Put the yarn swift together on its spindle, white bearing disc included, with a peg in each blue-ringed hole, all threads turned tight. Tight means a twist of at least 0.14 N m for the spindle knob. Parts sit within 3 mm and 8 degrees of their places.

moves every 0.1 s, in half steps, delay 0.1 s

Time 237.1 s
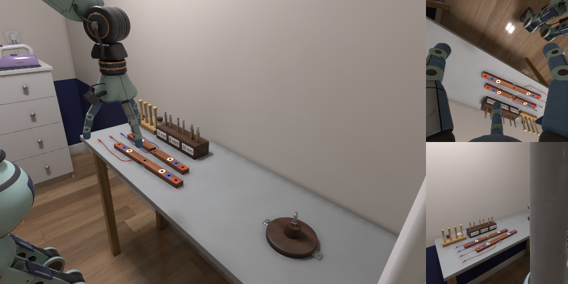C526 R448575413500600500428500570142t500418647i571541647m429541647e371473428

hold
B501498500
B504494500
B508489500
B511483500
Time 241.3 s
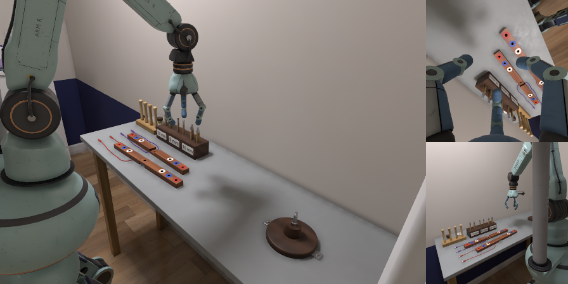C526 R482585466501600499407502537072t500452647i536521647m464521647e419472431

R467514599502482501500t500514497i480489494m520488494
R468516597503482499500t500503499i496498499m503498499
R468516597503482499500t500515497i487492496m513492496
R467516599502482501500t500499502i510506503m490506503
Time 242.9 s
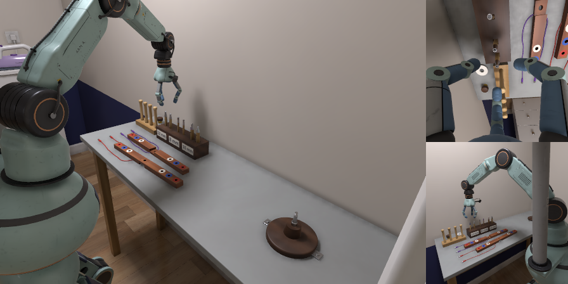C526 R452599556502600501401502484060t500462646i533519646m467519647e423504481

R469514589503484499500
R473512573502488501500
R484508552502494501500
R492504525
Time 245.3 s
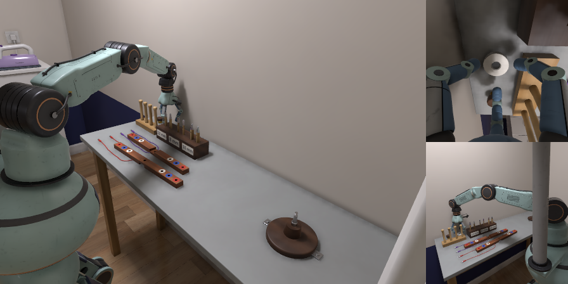C526 R450635580501600501404501474060t500462646i533519646m467519647e425546500

R500532500t500511500i490494500m511494499
R500524500t500511500i490494500
R499512502t500503500i495497499m505497499
Rt500514494i481489491m519488491
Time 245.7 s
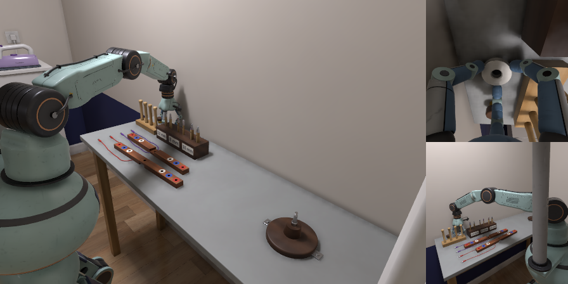C526 R451641580501600501404502474045t500470647i526515647m474516647e425550501

R500506500t500527487i467481479m533479479
Rt500532482i461478472m539477472
Rt500531483m538477473
hold
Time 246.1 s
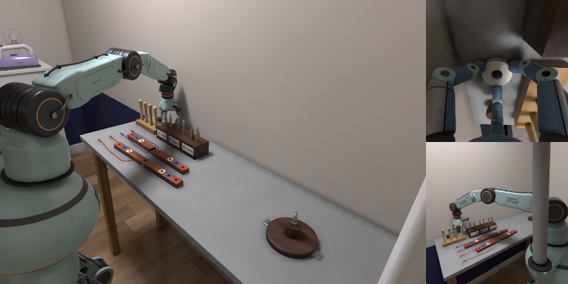C526 R451641580501600502404502474041t500472645i525514646m476515645e425550501

Rt500525487i466481477m533480476
R500510500t500526486i466480475m534480475
R501506498
R501498498
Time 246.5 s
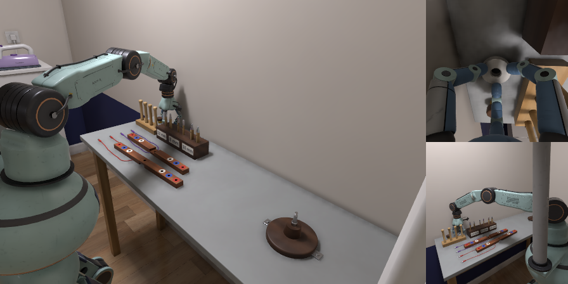C526 R451640580501600502404501474034t500475644i522512644m478512644e425549501

R500482500
R500466500
R498460499
R500464500
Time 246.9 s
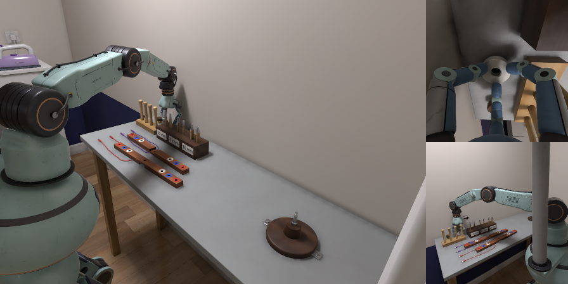C526 R451636580501600501404501474034t500475644i522512644m478512644e425546500

R500478500
hold
hold
hold
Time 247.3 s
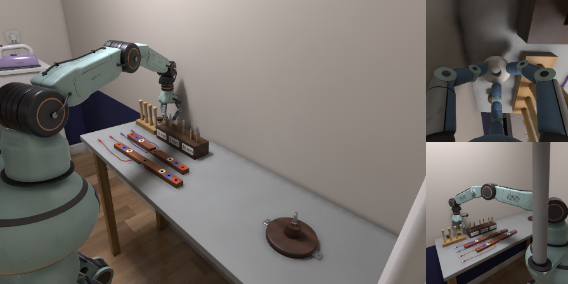C526 R451632580501600501404501474034t500475644i522512644m478512644e425543500

R500474500500502500500
R501444498500504500500
R503418493500508500500
R506404485500510500500
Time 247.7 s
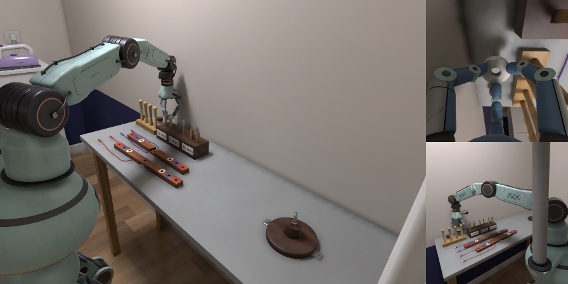C526 R451621580501600502403502477034t500475644i522512644m478512644e425536498

R514400471500510500500
R521408457499512502500
R530422436499512502500
R535440422497510501500
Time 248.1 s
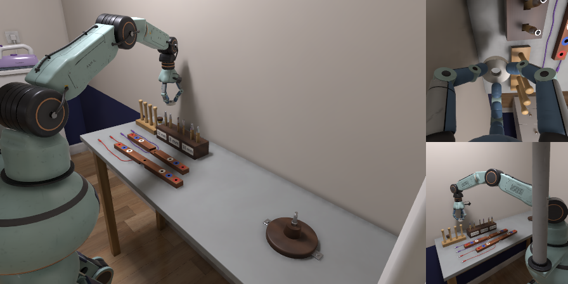C526 R455601570501600502401501485034t500475644i522512644m478512644e426517489

R542460411498510499500
R544478406500512500500
R545492404500512500500
R546500404497512501500
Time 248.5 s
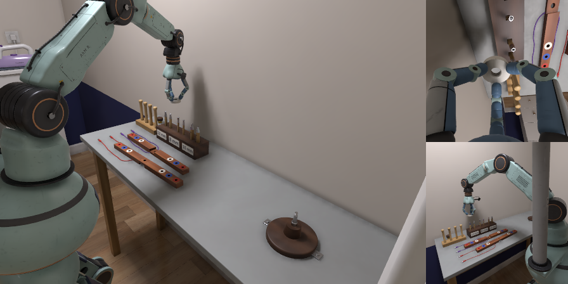C526 R464595553501600502400501493034t500475644i522512644m478512644e428504479

R547502403497512501500
R549502403500510500500
R548502405500510500500
R550504406498512499500
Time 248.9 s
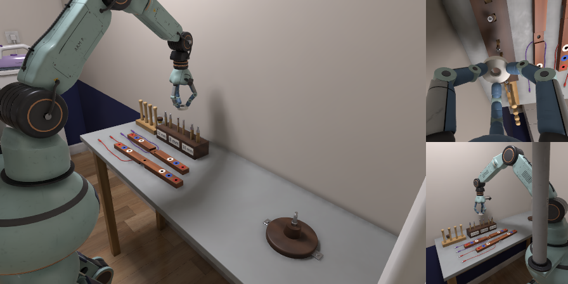C526 R475596528501600502400500502034t500475644i522512644m478512644e432492463

R552504407498512499500
R553504405498512499500
R553504405500510500500
R554504407499510502500
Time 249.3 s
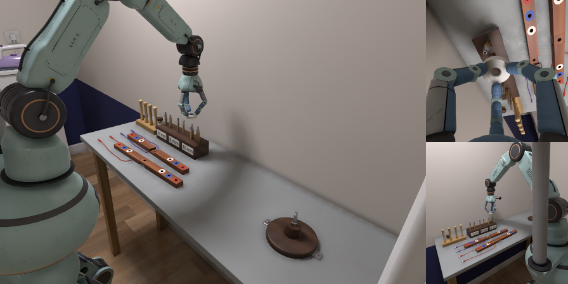C526 R485597510501600502401501510034t500475644i522512644m478512644e434488456

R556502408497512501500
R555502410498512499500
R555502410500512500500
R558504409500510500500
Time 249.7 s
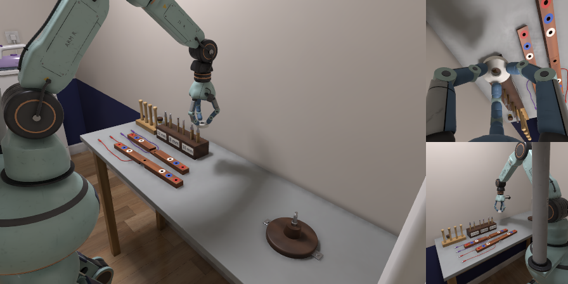C526 R497597490500600502402500519034t500475644i522512644m478512644e438486448

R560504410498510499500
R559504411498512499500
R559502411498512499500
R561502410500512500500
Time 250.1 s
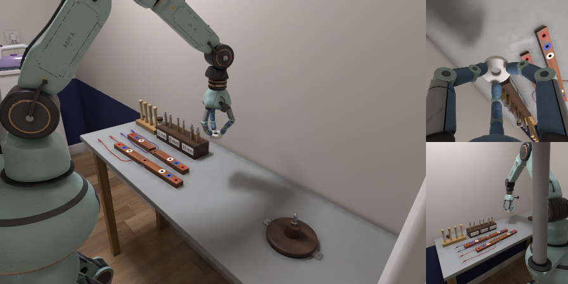C526 R512598467500600502404500528000t500491636i505501635m494501635e445486439

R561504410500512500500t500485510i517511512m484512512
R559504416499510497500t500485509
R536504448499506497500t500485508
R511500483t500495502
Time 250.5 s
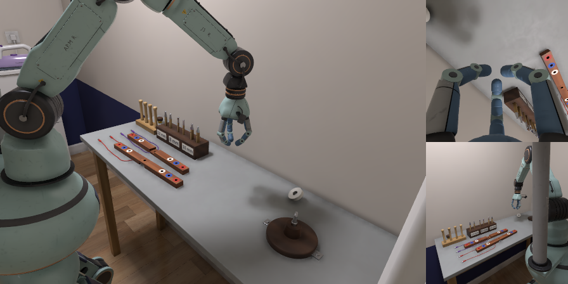C526 R523599451500600502406500535024t500479645i517509645m483510645e451489434

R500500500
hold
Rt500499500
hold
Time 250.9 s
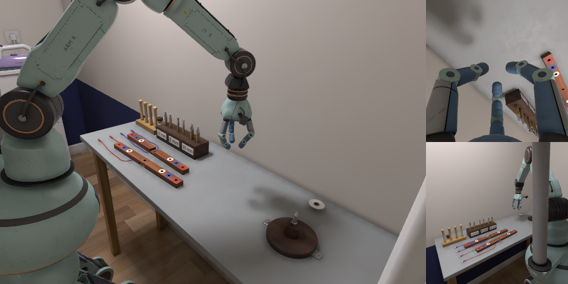C526 R524599451501600502406500535033t500476646i522512646m479512647e451489433

R500500500 B501498500
Rt500499500 B503492500
B505485500
B507478500
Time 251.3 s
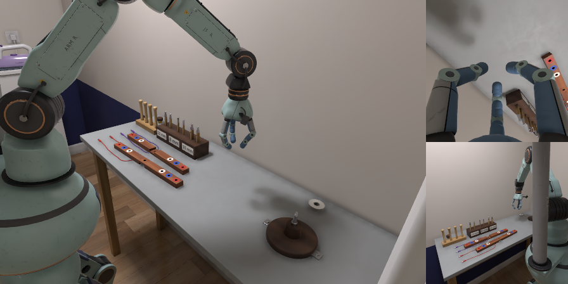C526 R525599450501600502406501535033t500475646i522512646m479513647e453489432

B509473500
B511469500
B512467500
B512467500
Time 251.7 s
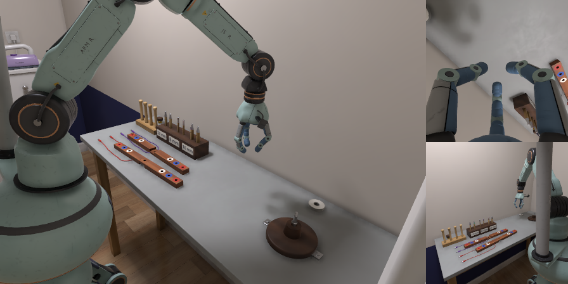C526 R539599443501600502406500535034t500475646i522512646m479512647e467489426

B510469500
B509471500
B508476500
B506482500
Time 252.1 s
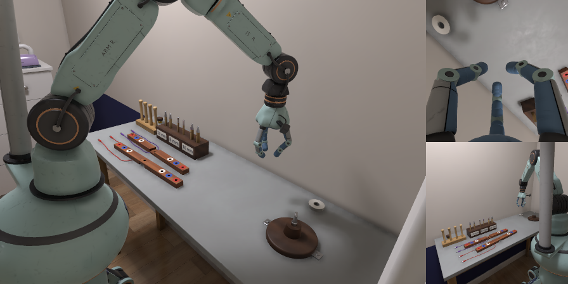C526 R551599437501600502406500535034t500475646i522512646m479512647e479489420

B504490500
hold
hold
hold
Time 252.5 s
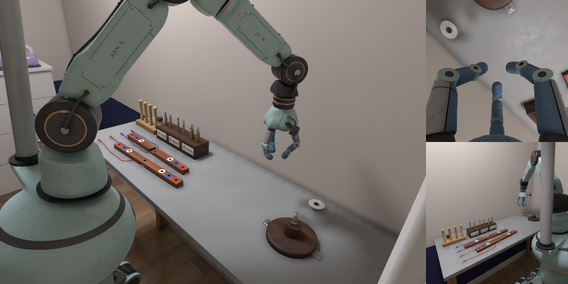C526 R554599436501600502406500535034t500475646i522512646m479512647e482489419

hold
hold
hold
hold
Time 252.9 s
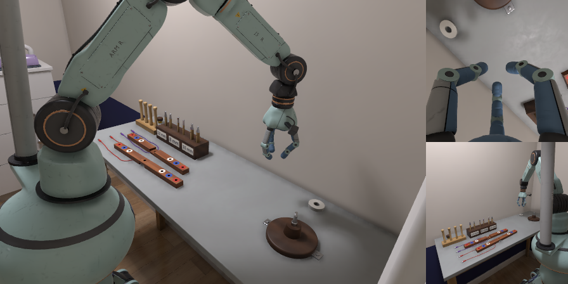C526 R554599436501600502406500535034t500475646i522512646m479512647e481489419

R516512498t500493500i506504500m493504500
R536526495501502498500t500485500i513508500m487507500
R557540492m488507500
R568546490503504499500
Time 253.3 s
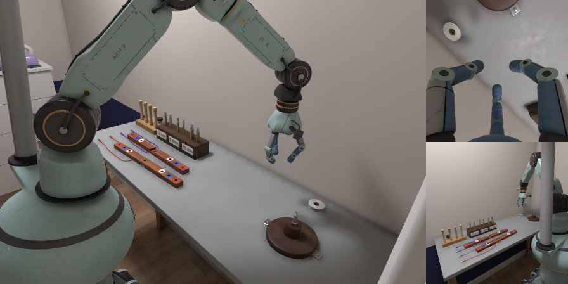C526 R561604435501600502407501536057t500463647i531518647m469518647e488494419

R573552488503504497500
R575554489502504494500
R575558491502504494500
R573558490503504497500
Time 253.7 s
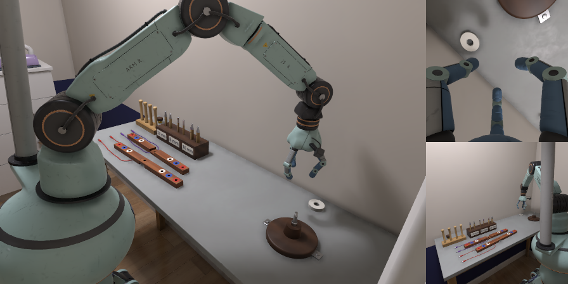C526 R575614433503600504408501538064t500460646i535520647m466520647e498505418

R566560490503504497500
R558560491502504494500
R539552494
R520540497
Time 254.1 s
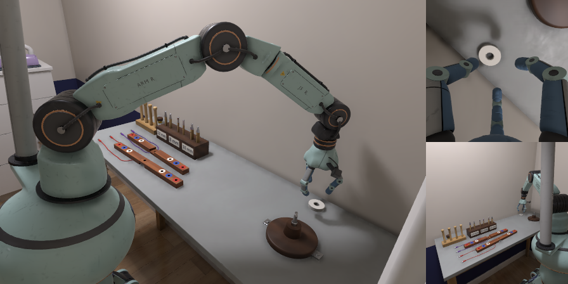C526 R588627431505600505409502541064t500460646i535520647m466520647e508522417

R507522498
hold
R500500500
hold
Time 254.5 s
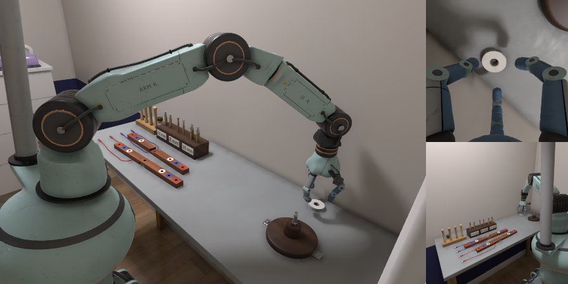C526 R590631431506600505409503541064t500460646i535520647m466520647e511527417

R500502500
R504516501499500502500
R510530502496500505500
R510538502
R507538503497500503500t500506500i495497500m506497500
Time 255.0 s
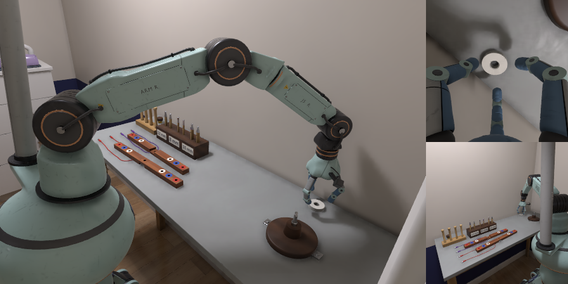C526 R591635431504600504409502541064t500460646i535520647m466520647e513533418

R504532501t500512500i490494500m511494500
R500524500t500512500i490494500m511494500
R500512500t500502500i497499500m503498499
Rt500505498i491495497m509494496
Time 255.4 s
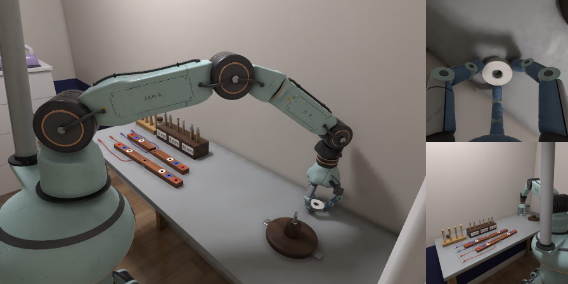C526 R592641431503600503409501541046t500470647i528516647m473516647e514538418

Rt500512495i484491493m516490492
Rt500516494i480488491m520489491
hold
hold
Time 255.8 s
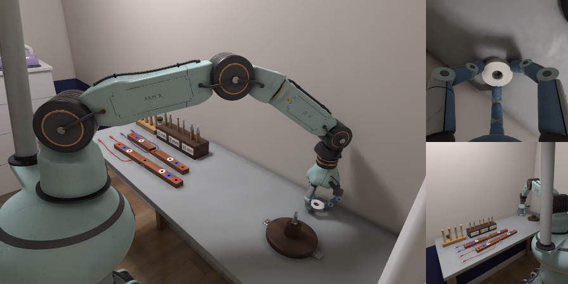C526 R592642432503600503409501541043t500470646i526515646m474514646e514538418

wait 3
R500496500
R500488500
R500474500
R500462500
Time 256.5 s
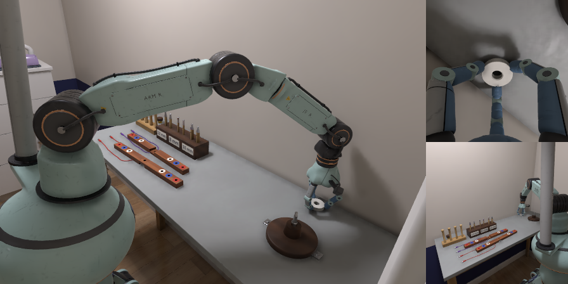C526 R592639432503600503409501541043t500470646i526515646m474514646e514536418

R500460500
R500466500
R500478500
hold
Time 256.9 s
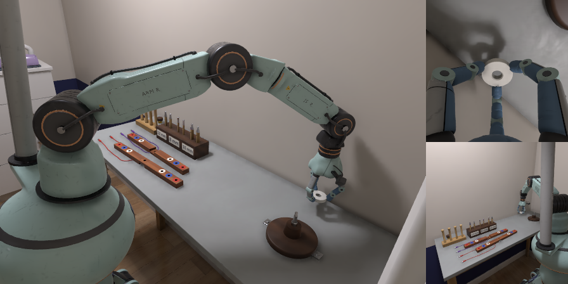C526 R592632432503600503409502541043t500470646i526515646m474514646e512532418

hold
hold
R487486484500502500500
R471470465
R457454446500504500500
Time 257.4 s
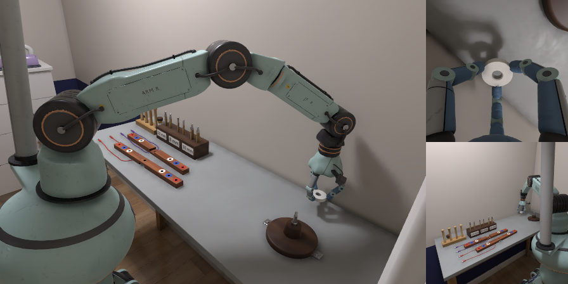C526 R590630429503600503409502542043t500470646i526515646m474514646e510525416

R446446436500506500500
R442440430500506500500
R442442430499504502500
R442444430499506502500
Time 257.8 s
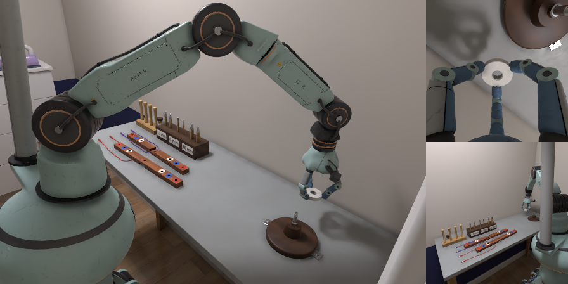C526 R578618415504600503411502545043t500470646i526515646m474514646e501507409

R442448430499506502500
R445464433499504502500
R451482440499504502500
R471510465
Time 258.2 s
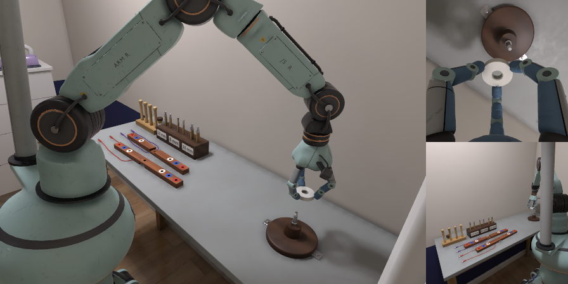C526 R566609400504600503413502548043t500470646i526515646m474514646e492495403

R490528487
R501524498i482488492m519491492
hold
hold
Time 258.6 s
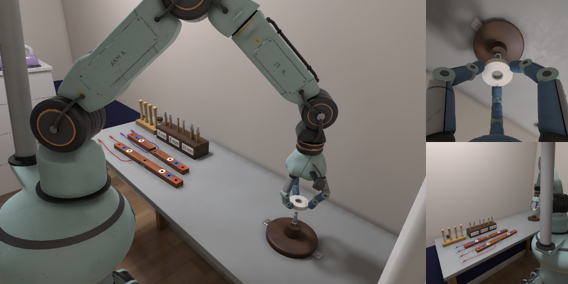C526 R564612397503600502413502549043t500470646i526514646m475515646e493496402

hold
R500510500
R498520499
R498528499
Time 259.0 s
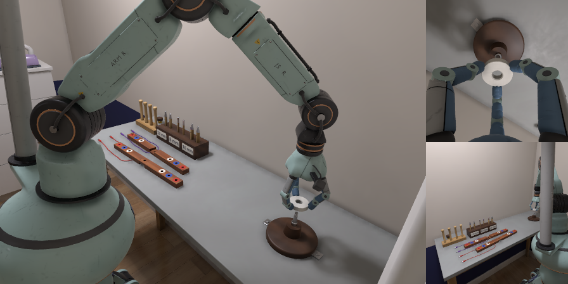C526 R563614397503600502413501549043t500470646i526514646m475515646e494497402

R500532500
R500538500
R500542500
R500538500
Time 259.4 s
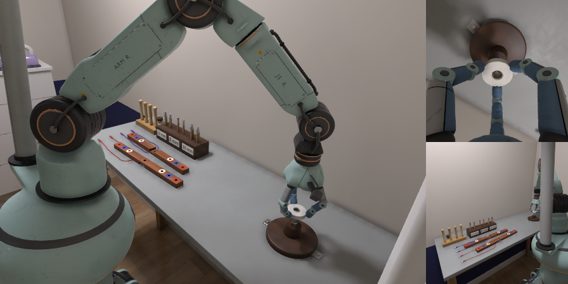C526 R563621397503600502413501549043t500470646i526514646m475515646e497501402

R500530500
R500524500
R500520500
R500512500
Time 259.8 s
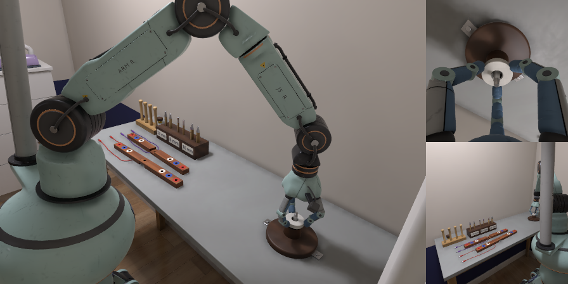C526 R563628397503600502413501549043t500470646i526514646m475515646e500504402

hold
hold
Rt500512496i486492494m514492495
Rt500504499i495497499m505497499
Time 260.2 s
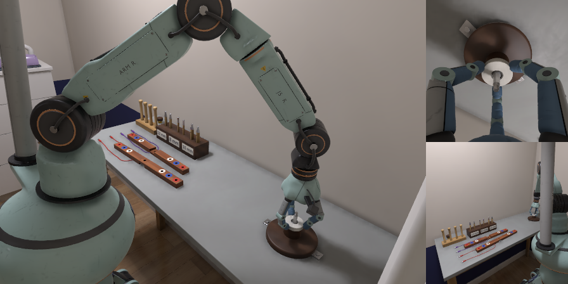C526 R563629397503600502413502549043t500470646i526514646m475515646e500505402

Rt500499500i501500500m499501500
Rt500497500i503501500m498502500
Rt500497500i503501500m497502500
Ri502501500
Rm498501500
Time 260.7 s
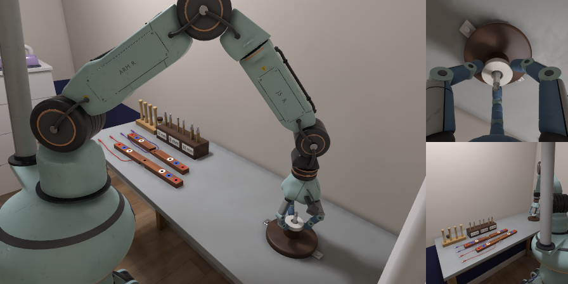C526 R563629397503600502413502549053t500466646i530516646m470518646e500505402

Rt500498500i501501500m498501500
Ri501502500
hold
Rm499500500
hold
Rt500499500
R502496501t500493500i506503500m494503500
R500478500
R499454502500502500500
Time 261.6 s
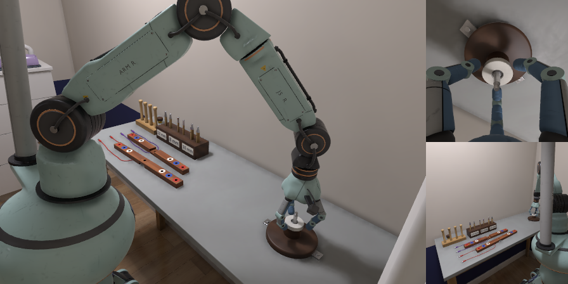C526 R563628397503600502413501549061t500461646i533519646m467519646e500504402

R493430506500510500500
R484416513500518500500
R465420534499528502500
R446436554499534502500
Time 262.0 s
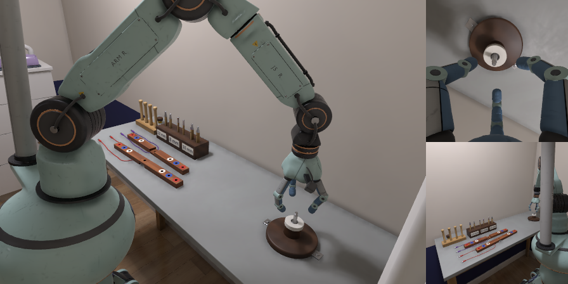C526 R561613399504600502418502558068t500458646i536521646m464521646e493496403

R432462568499534502500
R426484574499534502500
R423500575501534503500
R423508575501536503500
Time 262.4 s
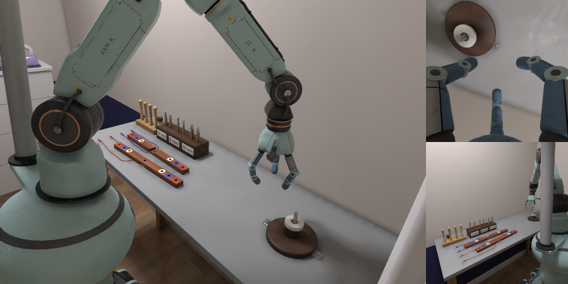C526 R543606416503600501439502579068t500458646i536521646m464521646e477484412

R426512574499536502500
R426514574499534502500
R425516576501534503500
R425516576501536503500
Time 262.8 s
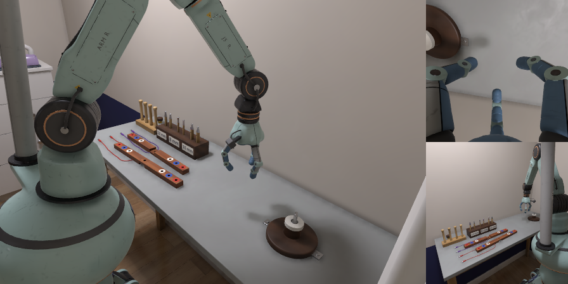C526 R527609433503600499461502592068t500458646i536521646m464521646e469481418

R423516575502536501500
R423514575502536501500
R426514574501536503500
R426516574501534503500
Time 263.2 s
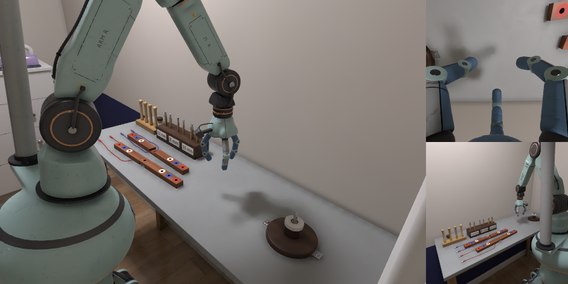C526 R510612449502600499488501599068t500458646i536521646m464521646e463479425

R425516576501534503500
R425514576502536501500
R425514576502536501500
R425516576501536503500
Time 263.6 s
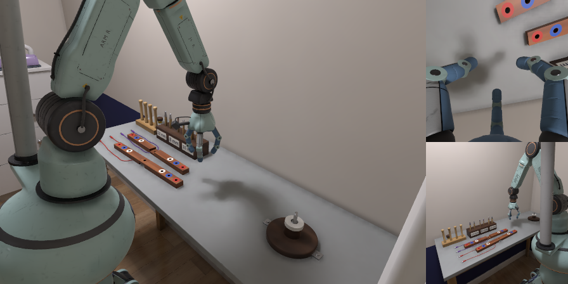C526 R495615464502600499511501599068t500458646i536521646m464521646e459480430

R425516576501536503500
R425516576502536501500
R427514576502536501500
R427516576502534501500
